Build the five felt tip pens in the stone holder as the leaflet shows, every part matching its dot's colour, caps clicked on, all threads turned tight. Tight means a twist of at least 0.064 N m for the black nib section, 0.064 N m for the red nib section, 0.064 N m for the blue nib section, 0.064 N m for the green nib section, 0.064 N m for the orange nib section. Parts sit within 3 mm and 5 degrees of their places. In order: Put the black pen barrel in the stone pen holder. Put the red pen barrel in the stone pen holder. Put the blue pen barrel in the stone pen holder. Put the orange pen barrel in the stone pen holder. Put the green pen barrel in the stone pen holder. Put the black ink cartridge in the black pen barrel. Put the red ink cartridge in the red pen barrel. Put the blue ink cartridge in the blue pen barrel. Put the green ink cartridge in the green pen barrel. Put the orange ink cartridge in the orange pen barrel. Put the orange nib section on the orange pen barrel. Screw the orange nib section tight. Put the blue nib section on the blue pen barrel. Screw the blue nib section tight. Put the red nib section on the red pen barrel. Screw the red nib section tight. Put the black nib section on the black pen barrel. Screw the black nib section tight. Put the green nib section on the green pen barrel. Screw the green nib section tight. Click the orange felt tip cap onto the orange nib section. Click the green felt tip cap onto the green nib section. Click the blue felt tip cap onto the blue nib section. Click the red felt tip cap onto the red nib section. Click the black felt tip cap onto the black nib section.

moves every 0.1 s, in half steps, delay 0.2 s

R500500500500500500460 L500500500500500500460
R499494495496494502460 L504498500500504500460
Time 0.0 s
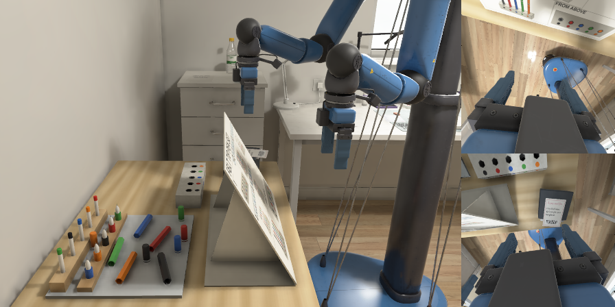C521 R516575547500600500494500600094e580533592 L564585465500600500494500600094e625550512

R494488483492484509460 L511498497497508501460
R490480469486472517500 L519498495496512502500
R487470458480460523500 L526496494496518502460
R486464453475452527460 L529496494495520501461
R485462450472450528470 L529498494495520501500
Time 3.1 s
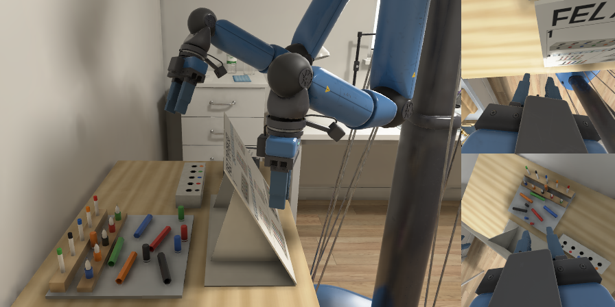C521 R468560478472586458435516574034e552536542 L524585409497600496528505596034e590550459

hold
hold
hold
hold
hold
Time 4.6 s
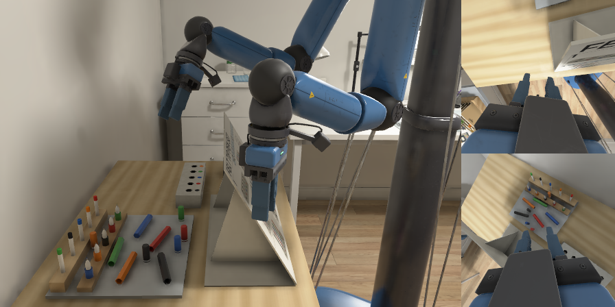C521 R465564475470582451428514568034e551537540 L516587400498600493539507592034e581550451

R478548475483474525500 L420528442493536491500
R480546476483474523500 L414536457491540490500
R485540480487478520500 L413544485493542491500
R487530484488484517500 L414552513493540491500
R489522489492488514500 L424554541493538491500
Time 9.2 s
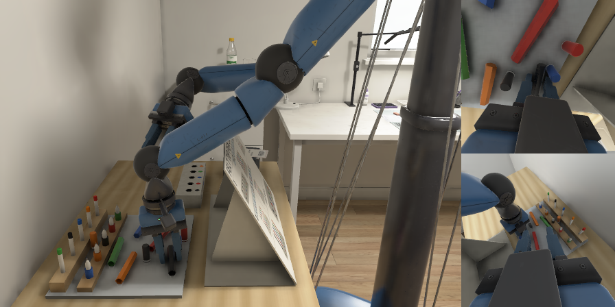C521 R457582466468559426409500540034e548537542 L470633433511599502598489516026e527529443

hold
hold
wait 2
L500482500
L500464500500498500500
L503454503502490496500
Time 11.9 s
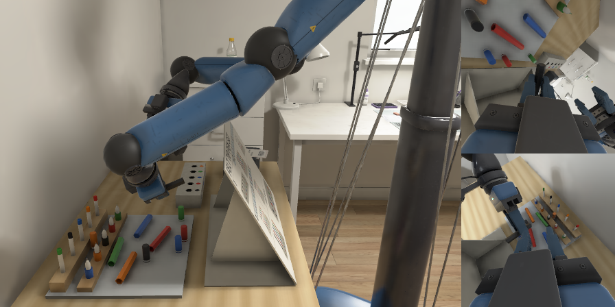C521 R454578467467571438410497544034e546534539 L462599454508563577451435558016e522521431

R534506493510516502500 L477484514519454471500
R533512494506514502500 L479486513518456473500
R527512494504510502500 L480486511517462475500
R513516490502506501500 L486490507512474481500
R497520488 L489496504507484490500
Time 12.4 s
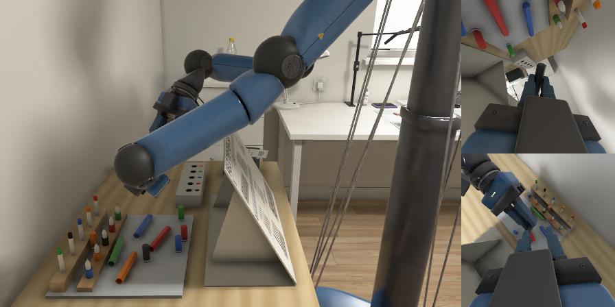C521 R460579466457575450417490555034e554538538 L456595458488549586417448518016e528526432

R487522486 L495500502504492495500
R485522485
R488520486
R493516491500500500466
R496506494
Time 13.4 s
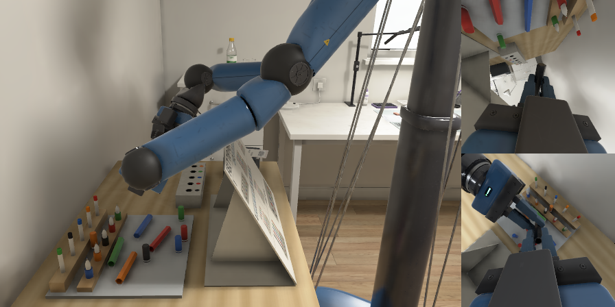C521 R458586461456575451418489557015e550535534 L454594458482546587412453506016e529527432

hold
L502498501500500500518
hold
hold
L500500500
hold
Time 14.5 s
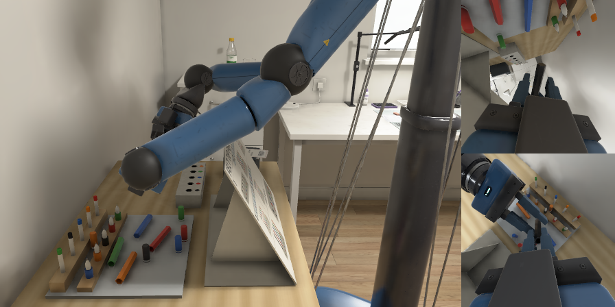C521 R458587461456575451418489557014e550535534 L454594458482546587412454506034e529527432

R498512530504500495500 L507492475494500498500
R502516540508498491500 L506500481485504494500
R509518550515496485500 L507516490475506487500
R515520561521496481500 L506528496463506480500
R518520569527496477500 L507538499453506478500
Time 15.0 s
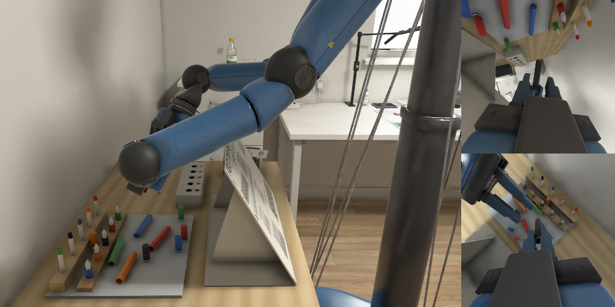C521 R458590470463582456417491555014e549536537 L455594453487556582410459513034e531529432

R520522574529494473500 L507544499449504478500
R522522577529494473500 L509550499445502481500
R522520577532494472500 L508552501444500485500
R526518572531494474500 L512554503443498491500
R530518567527496477500 L515556504442498497500
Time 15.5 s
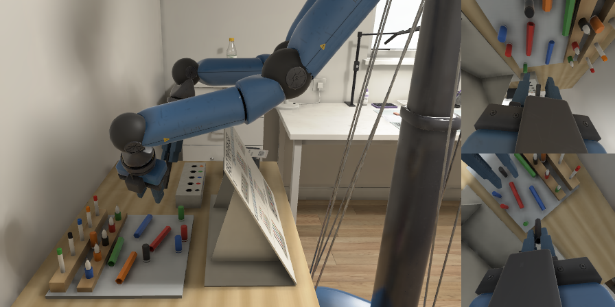C521 R464596490486597478413498549014e544533538 L457607453503589546405488529034e530531442

R533520555524500484500 L517556507447498501500
R532520542521504492500 L516552509455498504500
R526520526516504494500 L513546506467498506500
R514518513508502497500 L507536503482500506500
R507514505 L504524500
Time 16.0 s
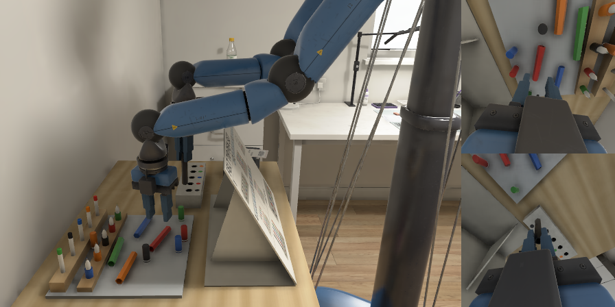C521 R472602504499600499413500549014e544533539 L461621455501600503404500529034e535535453

R502508501 L501512498
L500502500500500500500
hold
hold
hold
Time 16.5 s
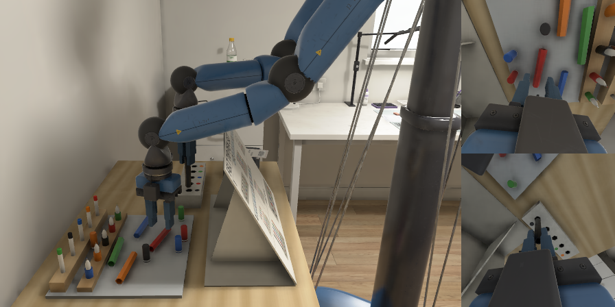C521 R473604505500600500413500549014e544534539 L461625455500600500404500529034e535535454

L500500500
R500504500 L500504500
R502508501 L500506500
R502510501 L500508500
R502510501 L500506500
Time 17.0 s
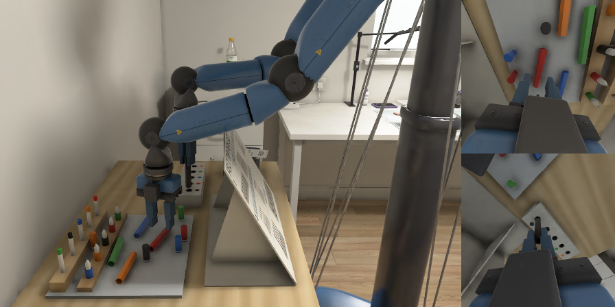C521 R473605505500600500413500549014e544534539 L461625455500600500404500529034e535535454

R500510500500502500500 L500506500
R501510498 L500508500
R501508498 L500508500
R500508500 L500508500
R500510500 L499508502
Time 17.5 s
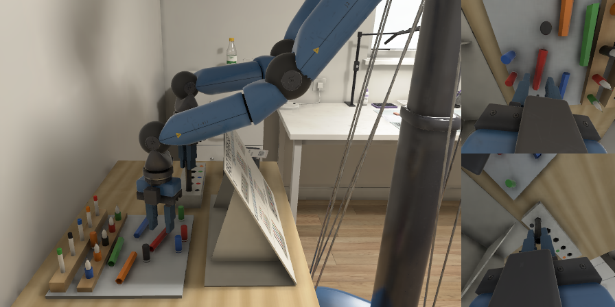C521 R473608505500600500413500550014e544533539 L461628455500600500404500529034e533534454

R500510500 L500508500
R500510500 L500506500
R500510500 L500506500
R502510501 L502506501
R502508501 L502506501
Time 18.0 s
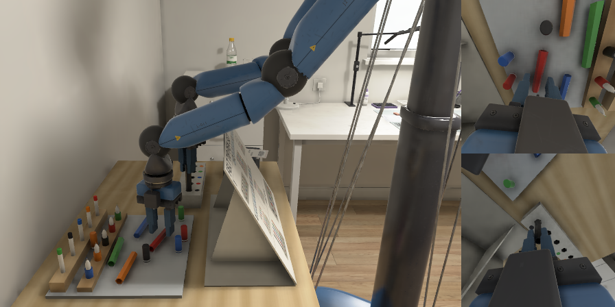C521 R473611505500600500413500550014e543532538 L461630455500600500404500529034e531532454

R502510501 L500508500
R500510500 L500508500
R500510500 L500506500
R500510500 L500506500
R500510500 L500506500
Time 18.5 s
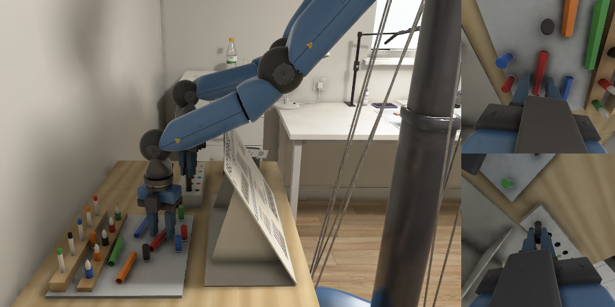C521 R473614505500600500413500550014e542532538 L461632455500600500404500529034e529530454

R500508500 L500506500
hold
R500500500
hold
R500500500500500500514 L502500501500500500466
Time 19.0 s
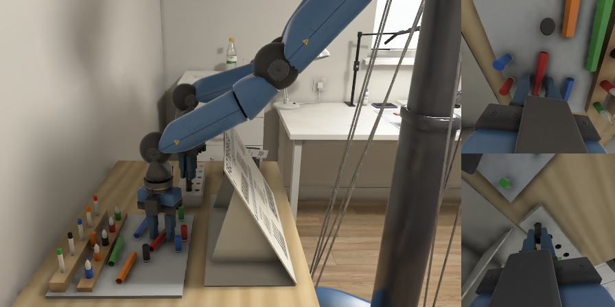C521 R473616505500600500413500550014e541531537 L461633455500600500404500529034e527529454

hold
hold
hold
hold
hold
hold
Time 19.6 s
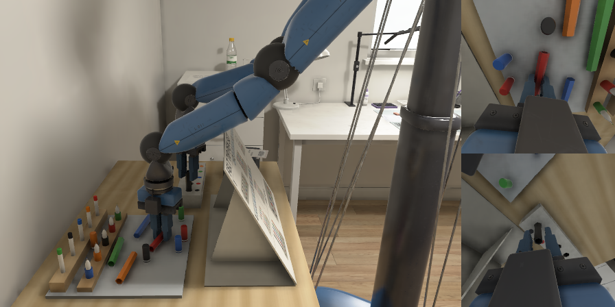C521 R473616505500600500413500550028e541531537 L461633455500600500404500529016e527529454

hold
R502484501500500500506 L498480499
R502468501 L498460499
R502458501 L499446502497506501500
R500454500500502500500 L497436507494514504500
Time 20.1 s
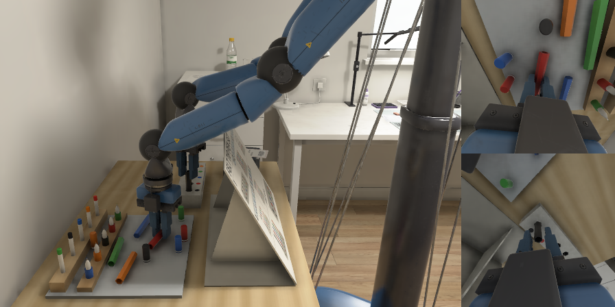C521 R473612505500600500413500550028e543532538 L461629455500600500404500529016e532533454

R491446501497510497500 L486428513485528511500
R482440501494522493500 L473426521478542517500
R471436503491536492500 L467434527473548521500
R465436505488546488500 L466444529472550525500
R463436504487552486500 L470450530473550528500
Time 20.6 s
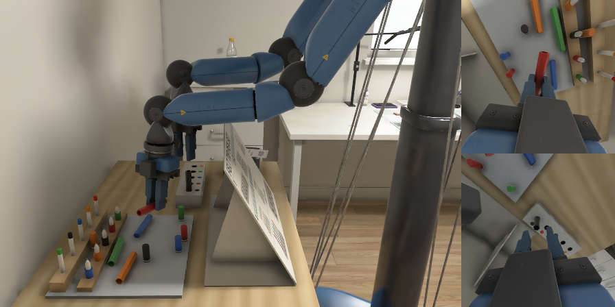C521 R469597505503600495423506564034e540531539 L456610459485598487417495556016e543539458

R466438503487552484500 L476452531472550529500
R471440501489552485500 L480452531472550529500
R477442499490552483500 L483450534474550530500
R477442497488552482500 L484450537473548532500
R476442496488552482500 L484450537471548531500
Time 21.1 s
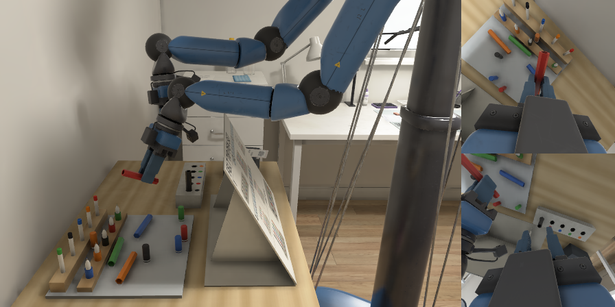C521 R460580506512597480465523591034e530523542 L449597468451584478455497589016e555545461

R472444499489552480500 L487448540470548530500
R470444498490550478500 L488448543470546530500
R470442500490550478500 L489448545469544532500
R470442500490550478500 L491446546469544532500
R471444503489548476500 L497444547468544534500
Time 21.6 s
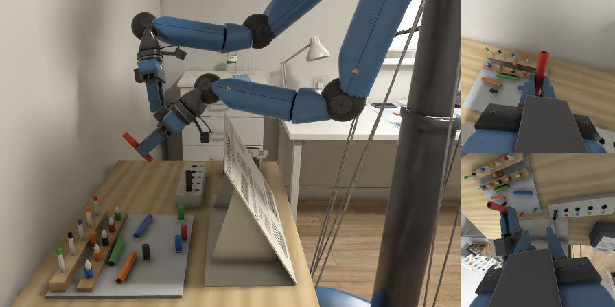C521 R452564505516592463518534592034e521514545 L446582480421559486496518598016e567548460

R471446503489546474500 L501444548470542535500
R473452502491542476500 L503450543473536532500
R479464498492536479500 L502458536476528527500
R488484493494526484500 L504472526483520519500
R496504485496514489500 L502482516490512513500
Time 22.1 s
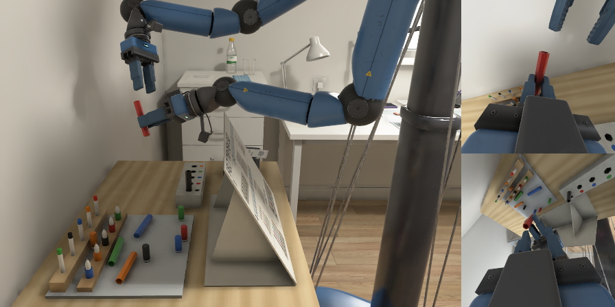C521 R445551505517583448561533572034e514505549 L446568492405532505520547586016e575549458

R502522479 L501492507
R505528478
R507530479499500502500
R507524483499502502466 L501500498500500500500
R504514491
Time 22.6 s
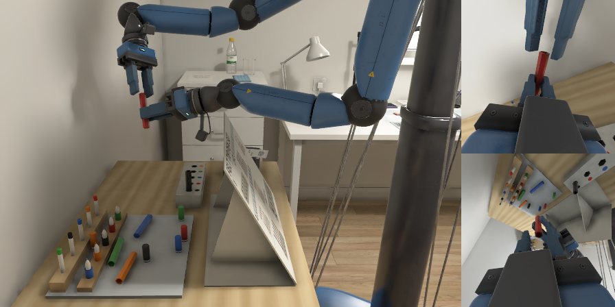C521 R445556500518582445567531568034e513504547 L446566494404526509522552583016e576549458

R501504498500500500500
hold
hold
hold
hold
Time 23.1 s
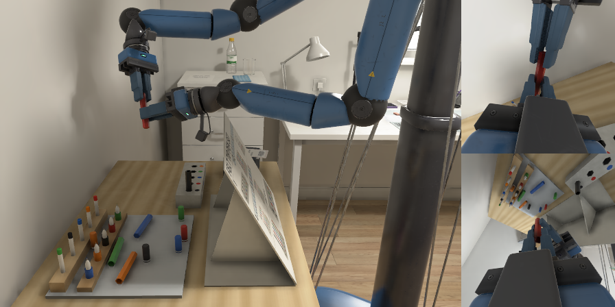C521 R446558499517581445567531567014e514504547 L446566494404526509522552583016e576549458

hold
hold
L500500500500500500518
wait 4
L502498501
R500500500 L504498500
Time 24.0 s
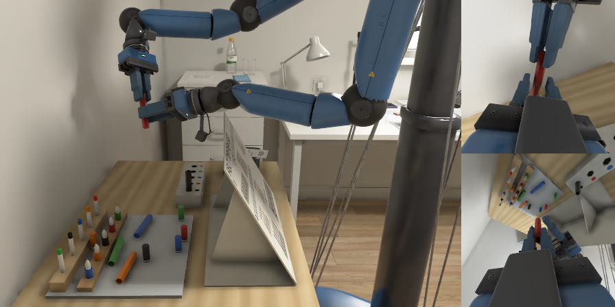C521 R445558499517582445567532567014e514504547 L446566494404526509522552583034e576549458

R493504501 L516494498
R486508503503500499500 L527490494
R494516508509502499500 L520482483503496499500
R508526512514506502500 L505476467508492497500
R526538515521508502500 L489466445515486496500
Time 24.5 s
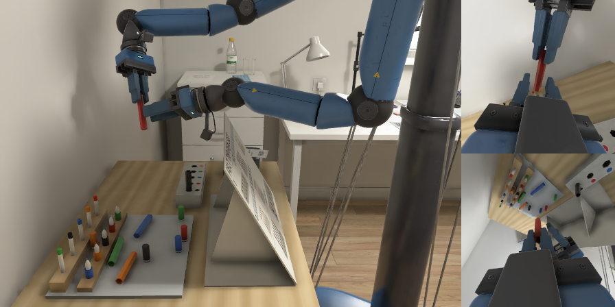C521 R444559500518582446567530568014e511500546 L450565493404527508522552583034e579550456

R540544519526512500500 L477458427520480493500
R548552525529514499500 L473456416525478491500
R551558528528514501500 L474458413530476491500
R552562527528514501500 L478470410535472489500
R548564525528516501500 L485486413540468489500
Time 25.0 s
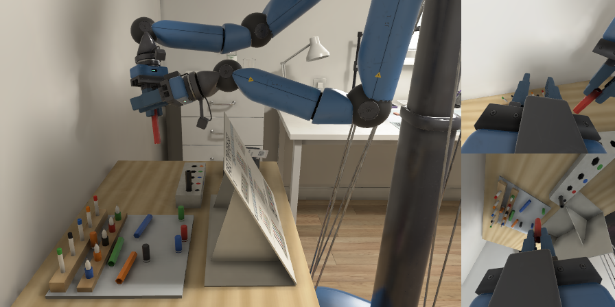C521 R454573506511594466575514565014e525520545 L444554472406533497508531595034e576549456

R545566526527516503500 L496512424540464487500
R545568526526514505500 L503534436540460487500
R546566524524514506500 L510546446540456487500
R542562524523512508500 L513552449538454488500
R533554520518510508500 L515552450539456486500
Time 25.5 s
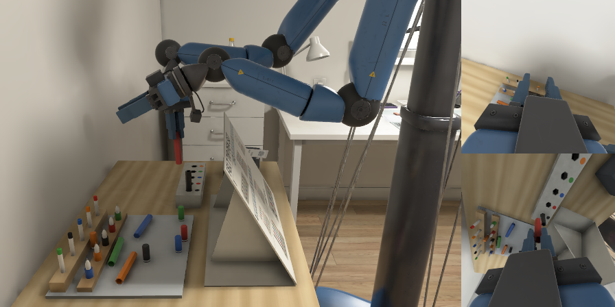C521 R467592513505599490584502555014e540532544 L443558452415549481475493596034e571549455

R524548515515508506500 L515548450539456484500
R515538506 L515544450539456484500
R504526502 L517544451540458482500
R499512502 L518542453538458482500
R500502500502500501500 L517542455538458482500
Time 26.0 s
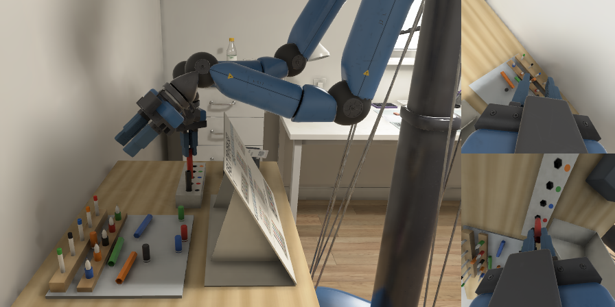C521 R473603516500600500586500550014e547537544 L447572438434570471436468569034e564548454

L518544458538456482500
R502498501 L522542459536456483500
L521538466530460485500
L517532470527466488500
R500500500 L511522481518476493500
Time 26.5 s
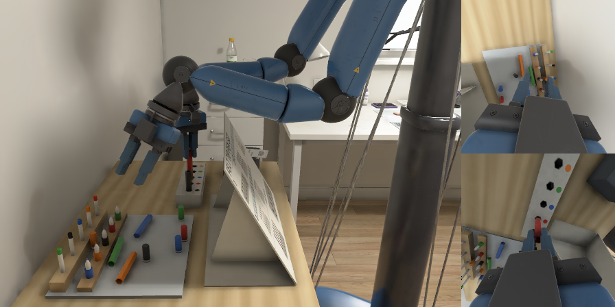C521 R473604517500600501586499550014e547537544 L452583428456587476412463529034e557545451

L507510490511486496500
L504504495
hold
L502500501500500500500
hold
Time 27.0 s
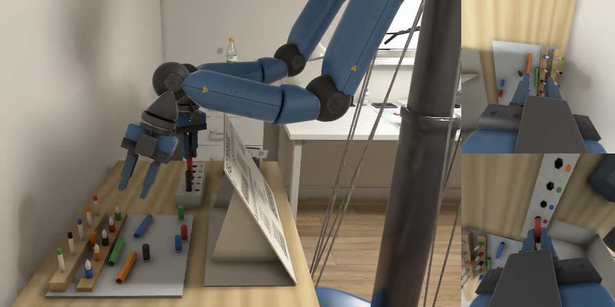C521 R473604517500600501586499550014e547537544 L454587424465591481407466510034e553544448

R500500500
R500504500 L500498500
R500508500497500501500
R502510501
R502510501
R502510501
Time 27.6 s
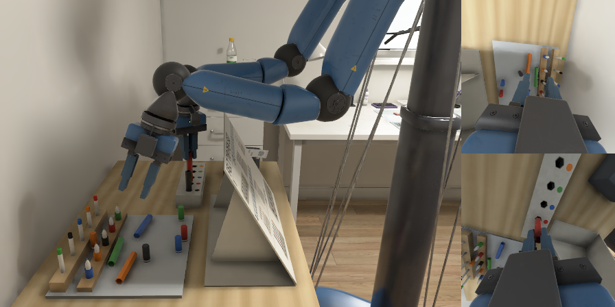C521 R473605517500600500586500550014e547537545 L454587424465592481407466510034e553544448

R500510500
R500510500
R500508500
R500510500 L500500500
R500510500
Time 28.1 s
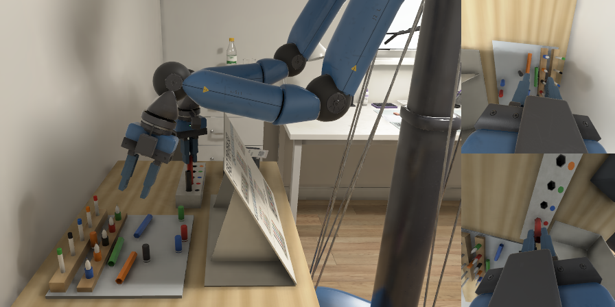C521 R473608517500600500586500550014e547537545 L454587424464591481407466510034e553544448

R500508500
R500508500
R500510500
R500510500
R500510500
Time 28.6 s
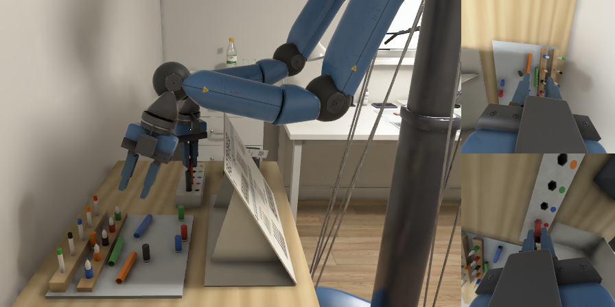C521 R473611516500600500586500550014e547536544 L454587424465591481407466510034e553544448

R500510500
R500508500
R500508500
R500510500
R502510501500500500514
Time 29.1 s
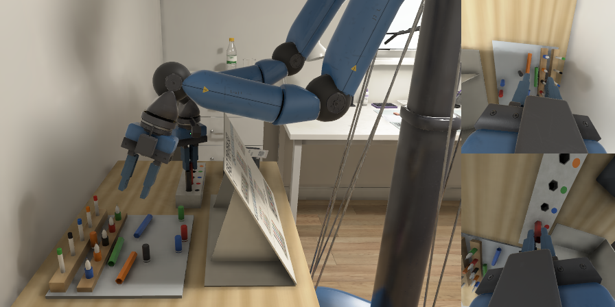C521 R473614516500600500586500550014e546536544 L454587424465591481407466510034e553544448

hold
hold
hold
hold
hold
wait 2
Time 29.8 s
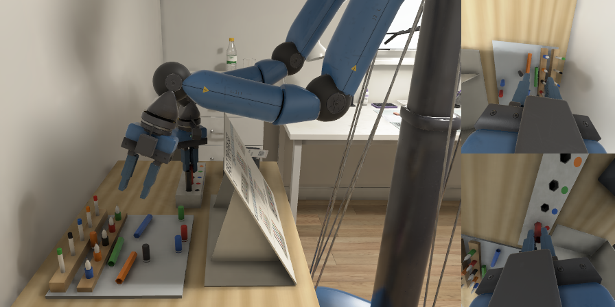C521 R473615516500600500586500550014e545536544 L454587424465591481407466510034e553544448

hold
hold
hold
R500482500500500500506
R500464500
R498456499
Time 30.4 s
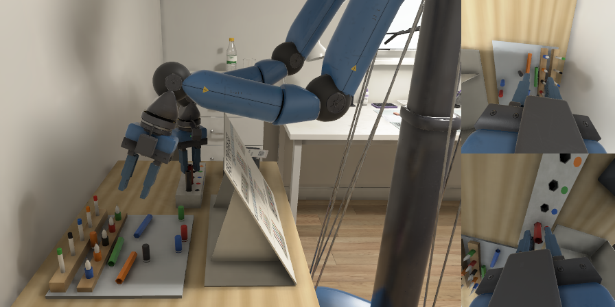C521 R473614516500600500586500550028e546536544 L454587424465591481407466510034e553544448

R495454496498496504500
R486454483495482511500
R476456470493466521500
R468458458490456528500
R466458453488452532500
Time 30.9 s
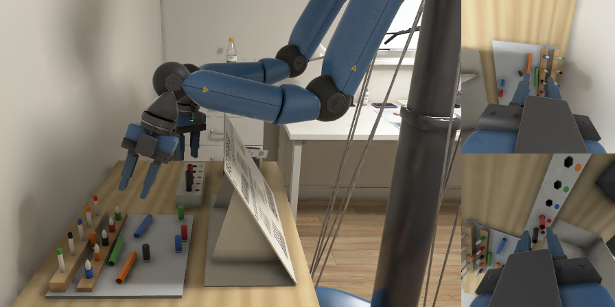C521 R470601513491599496578510561034e549538545 L454587424465591481407466510034e553544448

R465458450488452534500
R464458447489452535500
R465458446489452535500
R465456444488452534500
R468456443489452537500
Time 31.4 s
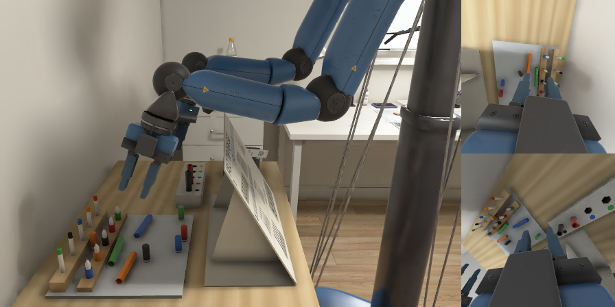C521 R461591500468592478540534585034e553540545 L454587424465591481407466510034e553544448

R468454443489452537500
R472456442491452537500
R472454442490452539500
R475454441490454539500
R475452441492454540500
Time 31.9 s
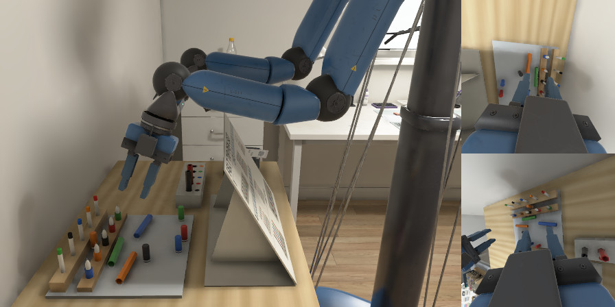C521 R452579484455575452485547587034e552539544 L454587424465591481407466510034e553544448

R480452441492454540500
R481452444490456539500
R484458452491462535500
R487464460494468530500
R490476472498478521500
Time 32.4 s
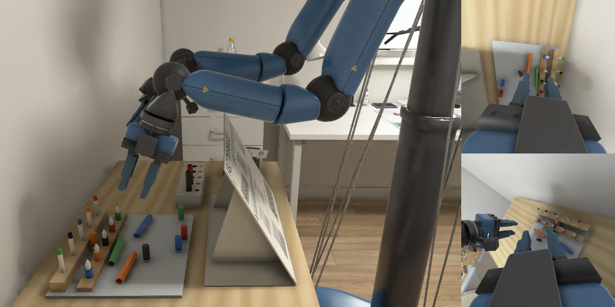C521 R445565467458551425431536563034e544534542 L454587424465591481407466510034e553544448

R496486485499488513500
R501494494498494506500
R501496498
hold
hold
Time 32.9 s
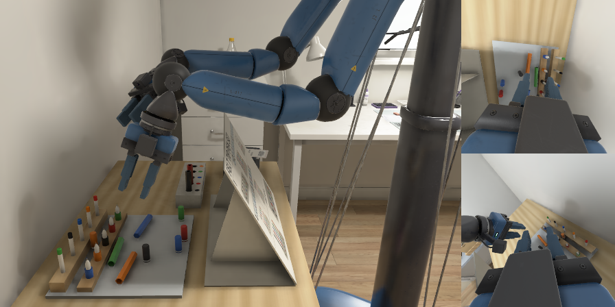C521 R444561463462545419421529554034e540531540 L454587424465591481407466510034e553544448

B500501499
B498503491
B493506476
B488510461
B485514448
B483517439
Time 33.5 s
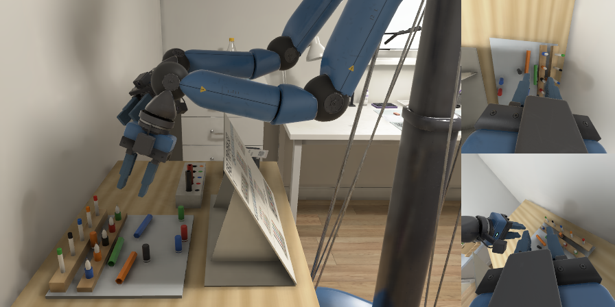C521 R443562469458545421424530558034e545531542 L451588429464592483407466514034e552544449

B481518434
B481518434
B483517438
B486514448
B489510462
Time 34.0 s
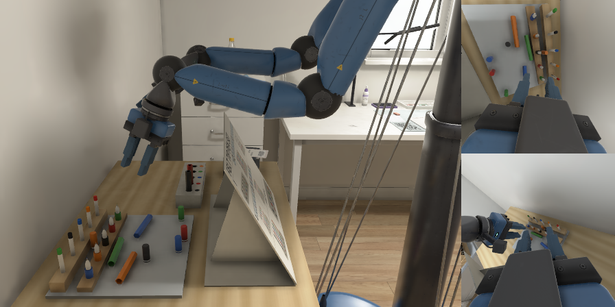C521 R449561499440545434440529574034e564531546 L447587458460591492413466536034e548544454

B493506477
hold
hold
hold
hold
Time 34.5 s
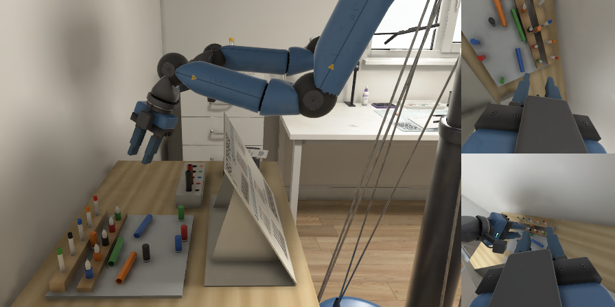C521 R452561510434545440447529580034e571531546 L447587470460591496417466544034e548544455

hold
hold
hold
hold
hold
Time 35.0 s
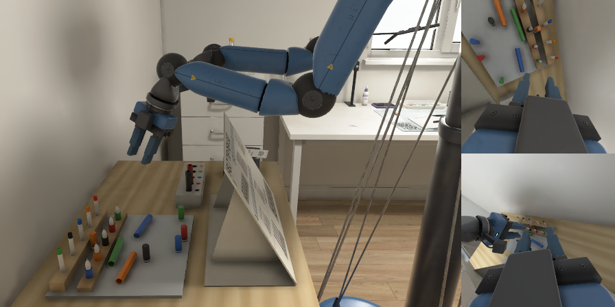C521 R452561510434545440447530580034e571531546 L447587470460591496417466544034e548544455

hold
R500508500e500508500 L500508500e500508500
R500522500e500524500 L500522500e500524500
R502536500e500538500 L500536500e500538500
R500542500e500542500 L500540500e500542500
